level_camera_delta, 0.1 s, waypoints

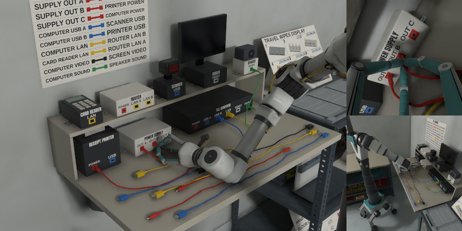R -51 744 1321, -62 24 74, 15 97 -18, 1, tips 0 -8 200, 6 2 199, -6 3 200. Base. Camera 1621, 0 42 91, 100 1 0

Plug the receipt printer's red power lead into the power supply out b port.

R500500500500501499537t500483499i520508501m482509500
